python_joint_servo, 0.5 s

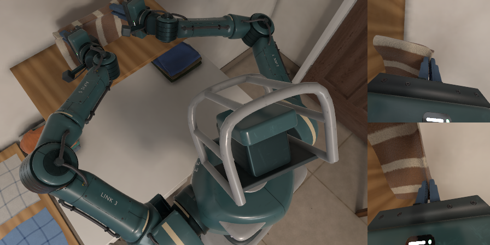R joints 100 32 -80 96 33 -57 -20, 655 -76 1283, 96 22 -19, 20 -3 98, 7. L joints 133 19 -124 93 45 -59 8, 658 98 1286, 98 8 -19, 20 -3 98, 4. Torso joints 422. Base. Camera 2 221 1891, 32 -29 -90, -66 -75 1
right.servo_j([1.744, 0.565, -1.404, 1.675, 0.572, -1.002, -0.349])
right.gripper.move(0.007)
left.servo_j([2.314, 0.335, -2.161, 1.620, 0.782, -1.030, 0.145])
left.gripper.move(0.004)
torso.move(0.422)
base.move(0.000, 0.000, 0.000)

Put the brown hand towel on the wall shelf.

right.servo_j([1.698, 0.484, -1.417, 1.459, 0.518, -0.860, -0.384])
right.gripper.move(0.004)
left.servo_j([2.196, 0.268, -2.178, 1.407, 0.710, -0.937, 0.134])
left.gripper.move(0.000)
